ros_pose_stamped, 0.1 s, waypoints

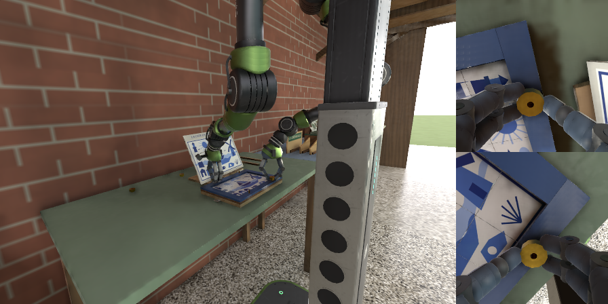R 211 -138 49, -1 1 -100, -75 -66 0, 17, tips 0 -18 145, 12 16 146, -12 16 146. L 404 40 49, 0 1 -100, 95 -32 0, 17, tips 0 18 145, 12 -16 146, -12 -16 145. Base. Camera -235 656 358, 65 -73 -21, -75 -66 -3
right_pose: {position: {x: 0.2110, y: -0.1379, z: 0.0494}, orientation: {x: -0.911, y: 0.413, z: 0.007, w: 0.001}}
right_gripper: {position: 0.0170}
right_thumb: {thumb_x: 0.0000, thumb_y: -0.0179, thumb_z: 0.1450}
right_index: {index_x: 0.0115, index_y: 0.0162, index_z: 0.1457}
right_middle: {middle_x: -0.0115, middle_y: 0.0163, middle_z: 0.1459}
left_pose: {position: {x: 0.4041, y: 0.0399, z: 0.0487}, orientation: {x: -0.812, y: -0.584, z: -0.002, w: 0.002}}
left_gripper: {position: 0.0166}
left_thumb: {thumb_x: 0.0000, thumb_y: 0.0178, thumb_z: 0.1448}
left_index: {index_x: 0.0115, index_y: -0.0159, index_z: 0.1458}
left_middle: {middle_x: -0.0115, middle_y: -0.0160, middle_z: 0.1454}
base: {forward: 0.0000, left: 0.0000, turn_left: 0.000}

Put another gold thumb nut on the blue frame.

right_pose: {position: {x: 0.2098, y: -0.1382, z: 0.0488}, orientation: {x: -0.915, y: 0.403, z: 0.004, w: -0.002}}
right_gripper: {position: 0.0204}
right_thumb: {thumb_x: 0.0000, thumb_y: -0.0202, thumb_z: 0.1451}
right_index: {index_x: 0.0115, index_y: 0.0185, index_z: 0.1458}
right_middle: {middle_x: -0.0115, middle_y: 0.0185, middle_z: 0.1459}
left_pose: {position: {x: 0.4041, y: 0.0405, z: 0.0483}, orientation: {x: -0.808, y: -0.589, z: -0.002, w: 0.001}}
left_gripper: {position: 0.0200}
left_thumb: {thumb_x: 0.0000, thumb_y: 0.0201, thumb_z: 0.1450}
left_index: {index_x: 0.0115, index_y: -0.0182, index_z: 0.1457}
left_middle: {middle_x: -0.0115, middle_y: -0.0182, middle_z: 0.1455}
base: {forward: 0.0001, left: 0.0001, turn_left: 0.000}
